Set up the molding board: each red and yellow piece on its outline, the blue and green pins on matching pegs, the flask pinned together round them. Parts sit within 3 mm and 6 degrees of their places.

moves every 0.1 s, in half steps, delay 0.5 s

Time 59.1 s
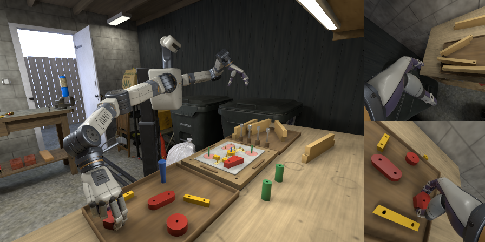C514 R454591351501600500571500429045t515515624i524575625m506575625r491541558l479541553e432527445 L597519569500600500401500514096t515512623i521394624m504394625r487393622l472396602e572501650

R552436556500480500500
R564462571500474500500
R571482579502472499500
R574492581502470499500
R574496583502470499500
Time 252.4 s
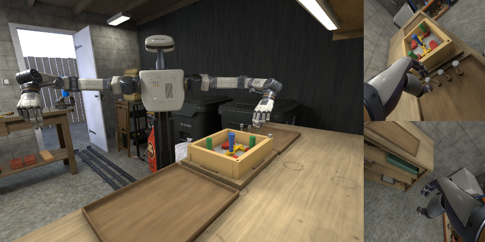C514 R347547436500600500550500414038t515520625i524573625m507573625r490540566l478539560e328509536 L600569478500600500569500572028t515475624i524433625m507432625r490460566l479461559e608517573

Lt500495500i500506500m500506500
Lt500500499i500501500m500503500
Lt500494498i499502498m499502498r500500499
L500502500t501488497i499504498m499503498r500500497l500500498
Lt501485496i499506498m499504497
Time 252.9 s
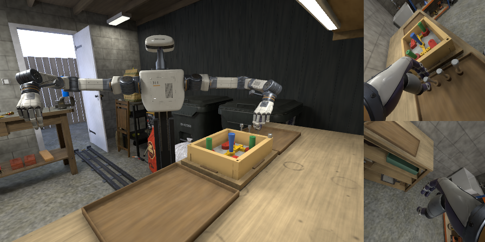C514 R347547436500600500550500414038t515520625i524573625m507573625r490540566l478539560e328509536 L600571478500600500569500572014t515469625i524440626m507440626r490460566l479461559e608518573

Lt501487496m500505497r500500497l501500497
Li498508498m500506498r500500497
Lm500506498r500500497l501500498
Lr500500497l500500498
L500494500
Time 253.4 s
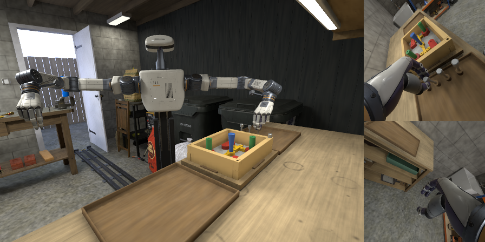C514 R347547436500600500550500414038t515520625i524573625m507573625r490540566l478539560e328509536 L600571478500600500569500572010t515467624i524442625m506442625r490460565l479460558e608518573

L500482500i499507497r500500497l500500498
L500460500
L498436501m500505498r500499498l500499498
L486418502
L466412504
